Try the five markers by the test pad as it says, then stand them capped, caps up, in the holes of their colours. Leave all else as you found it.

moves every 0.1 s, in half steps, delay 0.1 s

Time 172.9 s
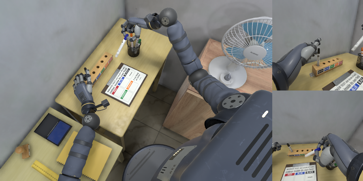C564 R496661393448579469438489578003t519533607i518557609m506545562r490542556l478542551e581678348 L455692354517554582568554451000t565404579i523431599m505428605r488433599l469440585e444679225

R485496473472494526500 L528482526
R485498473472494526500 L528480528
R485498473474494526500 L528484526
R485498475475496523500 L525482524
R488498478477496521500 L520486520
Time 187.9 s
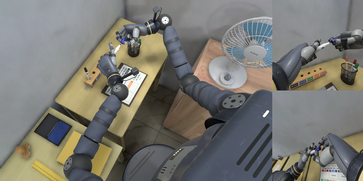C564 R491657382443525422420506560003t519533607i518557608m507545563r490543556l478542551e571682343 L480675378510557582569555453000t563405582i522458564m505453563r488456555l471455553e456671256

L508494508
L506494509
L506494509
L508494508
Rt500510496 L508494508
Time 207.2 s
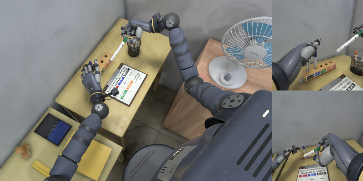C564 R494660388435560454437491577002t519534607i518557609m507545562r490543556l478542551e576684341 L464686363517554582567554450000t564404579i523431599m505428605r487433600l470441585e440667239

R479496475479496516500 L508496506
R485498483486498510500 L505496505
R494500491493500504500
R497500497
hold
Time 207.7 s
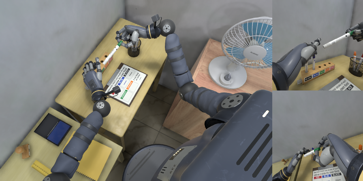C564 R489659382430543443436497576002t519534607i518557609m507545562r490543556l478542551e571688336 L465685365517554582567554450000t564404579i523431599m505428605r487433600l470441585e440667240

hold
hold
L516490514i500510491m500511490r501510490l501507492
L533480531
L546472541i499509490m500510489r500509490l500507491e524488550
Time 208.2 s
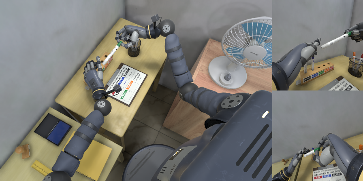C564 R489659382430543443436497576002t519534607i518557609m507545562r490543556l478542551e571688336 L467683367517554582567554450000t564404579i523437594m505435599r488440594l471445581e441667242

L546472541i499506490m500507489r500506489l500505491e524486552
L539474537i500505490m500506489r500506489l500504491e524488545
L531480529i500506490m500507488r500506489l500504491e522490536
Rt498512494i503486491 L526482526i500506489m500507488r500506488l500504491e520492530
L525484524i500505489m500506488r500505488l500504491e518492528
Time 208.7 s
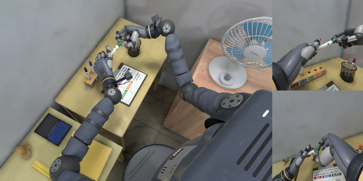C564 R489659382430543443436497576002t519534607i518557609m507545562r490543556l478542551e571688336 L478677377517554582567554450000t564404579i522447578m505447581r488450577l470453566e447664254

L518488520i501500500m500499500r500499500l501500500e514492523
Rt499513493i503485490 L512492515t498499500i500500499m500500499r500500499l501500500
Rt501516491i503483488 L506496509i500500498m500500498r500500499l500500499
Rt501515491 L503498505t496499500i500500497m500500497r500500498l500500499
Rt501513492i503485490 Lt497499500i500500496m500500496r500500497l500500499
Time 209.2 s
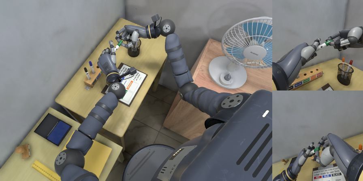C564 R489659382430543443436497576002t517534607i519557608m507545562r490543556l478542551e571688336 L481675381517554582567554450000t563403579i522451572m505450573r488453569l471455561e451663259

Rt501516491i503483488 Li500500496m500500496r500500497l500500499
Rt502518489i504481486 L500500500t502501501i500500495m500500495r500500496l500500498
Rt502521487i505479484 Lt504502501i500500495m500500495r500500496
Rt503523485i506477482 Li500500495m500500495r500500496l500500498
Rt503525483i506476480 Li500500495m500499496r500500496
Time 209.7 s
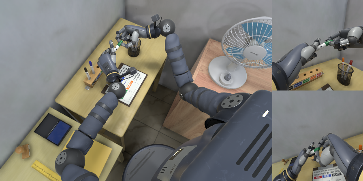C564 R489659382430543443436497576002t517534607i518557608m507545562r490543556l478542551e571688336 L481675381517554582567554450000t563403579i522453569m505450566r488453564l471455559e451663259

Rt502520488i504480486 Lm500499496r500499496l499500498
Rt501507497i502493496 Li500500495m500499496r500499497
R499500498498500501500t500499500i500501500 Lm500499496r500499497l500500498
Rt499497500i499502500 Li501500495m500499495r500499496
R499502498499496502500t499496500i499504500 Li501500495l500500498
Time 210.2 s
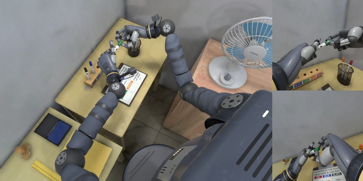C564 R489659382430543443436497576003t517533607i519557608m507545562r490543556l478542551e571688336 L481675381517554582567554450000t564403579i522455566m505450564r488453560l471455556e451663259

R497504495491488505500t499495500i499504500 Lm500499496r499499496
R494504491481480507500t500495500i499508500m500499505r500498504l500498504 Li500499496m500499496r499499497
R491504490475474509500t501498499i499506499m500499506r500499504l500499503 Li500499497l500500499
R491504490475474507500m500500506r500498507l501498505 Li500499497r500499497
R494504493485484504500m500500506r500500504l501500503 Li500499497m500499496
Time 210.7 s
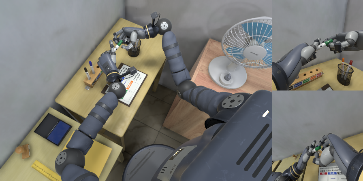C564 R488659379439530427424504565013t517527606i517566608m507544567r490542559l478540554e568686337 L481675381517554582567554450000t564403579i523457561m505451563r487454557l471455554e451663259

Rm500500506r500501503l500500503 Li500499497r500499497l500500499
Rr500500502l500500502 Li500499497r500499497
Rr500500502 Li500499497m500499496
Rl501500501 Lr500499497l500500499
Rr500499501l501500501
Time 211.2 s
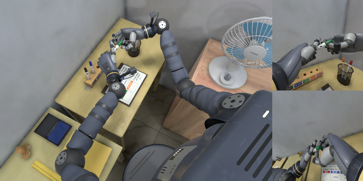C564 R487660379442526423421506561013t517527606i517566608m507544574r490541564l478539558e567685338 L481675381517554582567554450000t564403579i523457557m505452563r488455556l471455553e451663259

Lt498504506i500499498m500500497r500500498
Rr500499501 Lt498504507
hold
Lt500502502m500499496
Lt499500501
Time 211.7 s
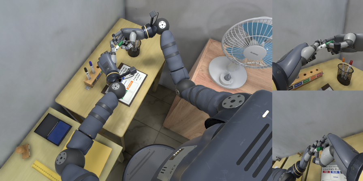C564 R487660379442526423421506561013t517527606i517566608m507544574r490540566l479539559e567685338 L481675381517554582567554450000t563406584i523457556m505453564r488456555l471455553e451663259

Rm499500501
hold
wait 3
R499500498497498503500t500505500i500495500
R498502499495496503500
R498502501495496503500i500495500
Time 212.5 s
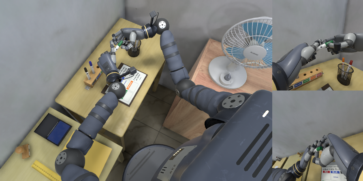C564 R487660379442525422421506561011t517528606i517566608m506544575r490540566l479539559e567685338 L481675381517554582567554450000t564406583i523457555m505453564r488456555l471455553e451663259

Ri500495500
R500500500500500500500t500501500i500495500
Rt501502500i501495500
Rt500503500i500500499
Rt500501499i500497498m500500499
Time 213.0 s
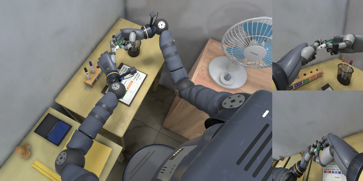C564 R487660379443522421420506560004t518533606i518559609m506544575r490540566l479539559e566685338 L481675381517554582567554450000t564406583i523457555m505453564r488456555l471455553e451663259

Rt500504497i501493496m501500497r500500498l500500498
Rt501508496i502490495r500500497
R502498501i502490495m500500497r500500497l501500497 L498500499
R505496503t501509496i502489495m500500497r500500497 L495502495
R508496506m500500497r500500497l501501498 L492504492
R509494510t501510495m500500497r500500497l500500498 L489506490
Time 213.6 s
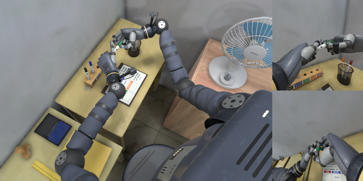C564 R487660379443523421420506560003t518533606i518559608m506544570r490540562l479540556e566684339 L481675381517554582567555450000t564406583i523457555m505453564r488456555l471455553e451663259

R511492511m500500497r500501497l500500498 L487508489
R512490515t501511494i503487492m500500497r500501497l500500498 L484508488
R515488519 L484510486
R508494508t501509496m500500497r500501498l500501498 L493504489
R505496505 L496504493501500498500
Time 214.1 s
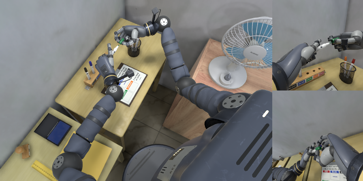C564 R490658382443522421420506560001t517535605i522558609m507544566r490541558l479540553e567683341 L478677378517555582567554450000t562405583i523457555m505453563r488456555l471455553e449664256

R505498503 L497502497
R503498503t502509496m500501499r500501499l500501499
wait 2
R499500498
hold
L500504494497502505500
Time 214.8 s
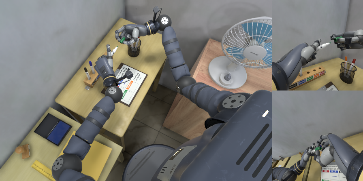C564 R491658382443523421420506560001t517535605i522558609m507545563r490542556l478542551e567682341 L478677378517554582568554450000t562405583i523457555m505453563r488456555l471455553e449664255

Rt503509497i498487492r499501500 L501512487495504512500
L501522479491506519500e481484493
L503528472486506526500
Rt504510496i494488491 L504532468484508531500
L505536465482508532500
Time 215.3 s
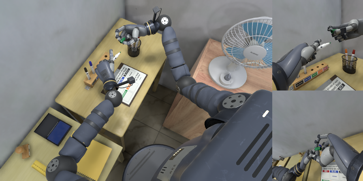C564 R491658382443523421420506560000t516535606i527556609m507545563r489543556l478542551e567682341 L478683373511563577556560443000t562405583i523457555m505453563r488456555l471455553e445662253

L505538465482510532500e480478493
Rt504510495i501488493 L505538465482510532500e482476496
L505536465482508534500e485478498
L505538465482508534500e487480499
L505538465482510532500
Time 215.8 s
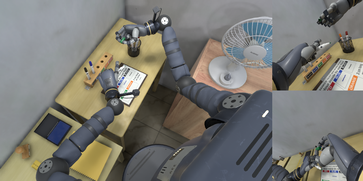C564 R491658382443522421420506560002t520534606i518557609m507545563r489543556l478542551e567682341 L479693363495576565532563429000t562405583i523457555m505453563r488456555l471455553e441657251

L503538466482510532500
L505538465482508532500
L505538465482508534500
L507538465482510532500e501482512
Rt500511495i502489493 L505540465482508532500e502482514
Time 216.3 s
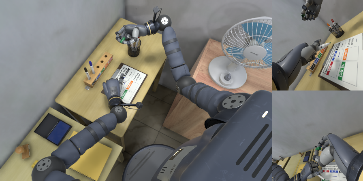C564 R491658382443523421420506560002t521534606i518557609m507545563r489543556l478542551e567683341 L479704353476581553507556417000t562405583i523457555m505453563r488456555l471455553e439653252

L506536467483508529500
L505532472484508527500
L503522481489506520500
L503514489492502510500
hold
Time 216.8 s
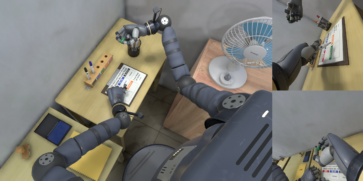C564 R491658382443522421420506560002t520534606i518557609m507545563r489543556l478542551e567683341 L480712346460580544490544411000t562405583i523457555m505453563r488456555l471455553e440651254

R500500500
L498500501500500500500
hold
Rt499510496
hold
L499500498
L499504498
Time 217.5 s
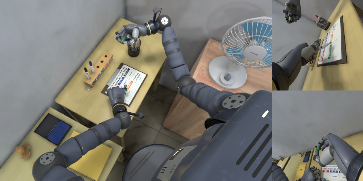C564 R491658382443522421420506560002t519534606i518557609m507545563r489543556l478542551e567683341 L480713345459580543490543410000t562405583i523457555m505453563r488456555l471455553e440651255

L501510498
L501518498
L498518494
L495514491
L492508486e494498491
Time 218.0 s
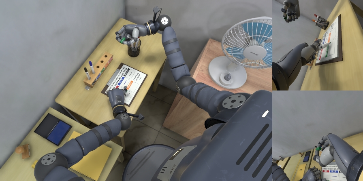C564 R491658382443522421420506560002t518534606i518557609m507545563r489543556l478542551e567683341 L480716345459580543490543410000t562405583i523457555m505453563r488456555l471455553e440653254

L490504480e489492490
L488502478e488496485
L486502477e487500481
L486500479e487498483
L489496480e488496485
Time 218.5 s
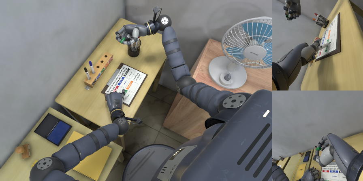C564 R491658382443522421420506560002t518534606i518557609m507545563r489543556l478542551e567682341 L477717340460581543490543410000t562405583i523457555m505453563r488456555l471455553e438652250

L490486484e486488487
L494472491502500499500e488482493
L495460503505498495500
L498454517507494486500
L498450530511492478500
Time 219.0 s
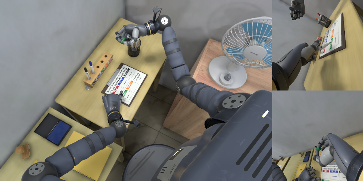C564 R491658382443522421420506560002t518534606i518557609m507545563r489543556l478542551e567682341 L475712337461581544491545411000t562405583i523457555m505453563r488456555l471455553e434649247

L498454540516490473500e499500498
L499456544519490470500e502506499
L500456546520488468500e505510503
L500458546518488468500e507512504
L498458546518490468500e510514506
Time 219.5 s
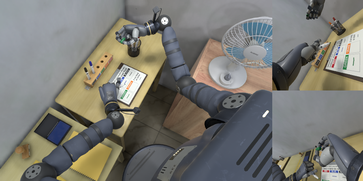C564 R491658382443522421420506560002t518534606i518557609m507545563r489543556l478542551e567683341 L475699348477581553512557418000t562405583i523457555m505453563r488456555l471455553e434650247

L500458546518490468500e510514508
L500456546518488468500e513516511
L500458546518488468500e516516512
L499458544518488468500e518518514
L501458543520488468500e521518517
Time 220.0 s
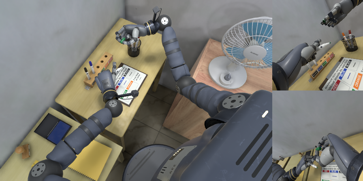C564 R491658382443522421420506560002t518534606i518557609m507545563r489543556l478542551e567682341 L476688361494576565538562431000t562405583i523457555m505453563r488456555l471455553e438653250

L500458546520488468500
L502462545518490473500
L505466540514492476500
L506472531511494480500
L508480523508496490500
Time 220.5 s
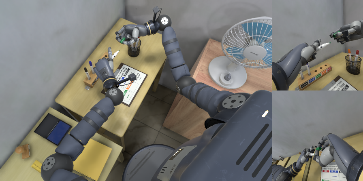C564 R491658382443523421420506560002t518534606i518557609m507545563r489543556l478542551e567683341 L476677373507564576561558445000t562405583i523457555m505453563r488456555l471455553e444658255

L506490515
L503498505502498499500
hold
hold
L500498500
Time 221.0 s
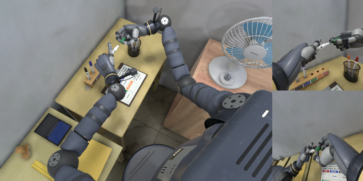C564 R491658382443522421420506560002t518534606i518557609m507545563r489543556l478542551e567683341 L478674377508561579565557449000t562405583i523457555m505453563r488456555l471455553e447659258

hold
Ri503488492
hold
L498500501
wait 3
L507498504501500498500
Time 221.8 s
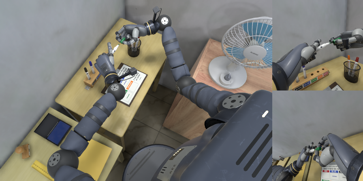C564 R491658382443522421420506560002t518534606i518557609m507545563r489543556l478542551e567683341 L478674377508561579565557449000t562405583i523457555m505453563r488456555l471455553e447659258

L513498509e509496510
L515498510501500498500
L513498511503500497500
L511498510
L507496511
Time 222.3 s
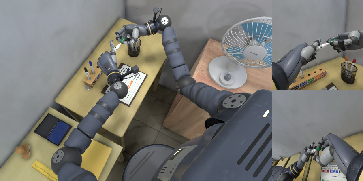C564 R491658382443522421420506560002t518534606i518557609m507545563r489543556l478542551e567682341 L481674379510559580566556450000t562405583i523457555m505453563r488456555l471455553e449659260

L506496509
L509494510
L509494510
L508494508
hold
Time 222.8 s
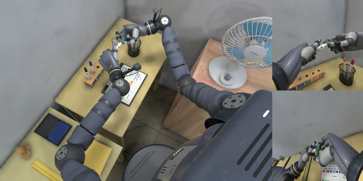C564 R491658382443522421420506560002t518534606i518557609m507545563r489543556l478542551e567682341 L483673382510559580566556450000t562405583i523457555m505453563r488456555l471455553e452659262

hold
hold
Rt500505498i501494497 L502498499
Rt499500500i500499500
Rt500499500i500501500
R500500500t500497500i500503499
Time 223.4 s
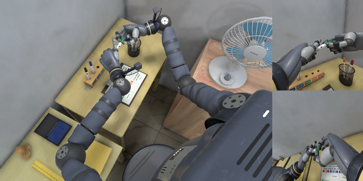C564 R491658382443523421420506560003t518533607i518558609m507545563r489543556l478542551e567682341 L483672382510559580566556450000t562405584i523457555m505453563r488456555l471455553e452658263

R506498507t500496500i500503499
R512494513502502499500t500493501i499509499m500499503r500499502l500499501
R515486509508510498500t499494500i499507500m500500506r500500504l501497503
R512478497514518498500t499499500m500500506r500499504l500499504
R505480488514520498500m500500506l501499503 L502500501
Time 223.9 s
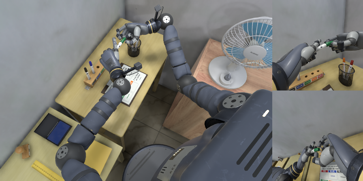C564 R493657384441525423422505562014t518526607i517566608m507544566r490542558l478540552e569682342 L483672382510559580566556450000t562405584i523457555m505453563r488456555l471455553e452658263

R500486484510516497500m500499505r501497504l500501504 L505498505
R493496483504508499500m500499504r500498505l501499504 L509496510
R490504484m500500503l501499504 L510494514
R484510479r500500502 L515492517e513488519
R481512474m499500504r500500501 L519490518e514484523
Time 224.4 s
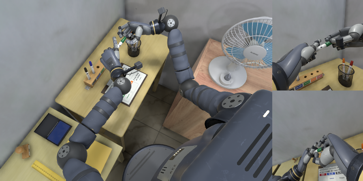C564 R493653383432531434430501572013t517527607i517567608m507544571r490540565l479539559e571685339 L484672384510558580566556451000t562405583i523457555m505453563r487456555l471455553e453659264

R480514472m499499506 L521490517
R483518474
R483518476m500499508 L520490513
R486518479m500499509 L517490510
R490512484 L511492501
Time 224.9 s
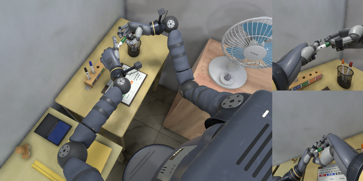C564 R493654383431532435431500573013t517528607i517567608m506544569r490540566l479539560e571686338 L484672384512556582567557452000t562405584i523458555m505453563r487456555l471455553e453659264

R496506493m500501508 L505496495
R498506501491496505500m500501507 L500498494t499501502
R498510509486496510500m500502506 L498500492t499502503
R491516505487496512500
R487516497489496511500m500501501 Lt498501503
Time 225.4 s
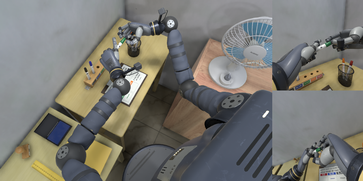C564 R493655384432526431429502571013t517528607i517567608m506543578r490540566l479539560e571686338 L483672383511558581566556450000t562406584i523457555m505453563r487456555l471455553e452659263

R488512493m500501498
Rm500500496
R497502497
R499500498m500499497
hold
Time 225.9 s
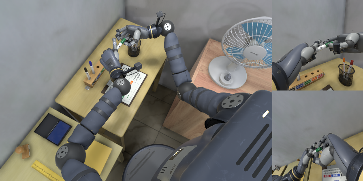C564 R491657383432520429428502569013t517528607i517567608m506544576r490540566l479539560e569687336 L483672382510559580566556450000t562406586i522457556m505454564r487456555l471455553e452658263

hold
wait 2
L498500499
R502498501
hold
hold
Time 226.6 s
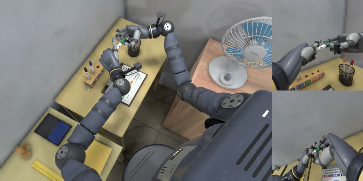C564 R491657383432520429428502569013t517528607i517567608m506544574r490540566l479539560e569687336 L483672382510559580566556450000t561406586i522457556m505454564r487456555l471455553e452658263

hold
R499502498499504502500t501505500i501495500
R501504498497506505500
R501504498i500494500
Ri500494500
Ri501494500
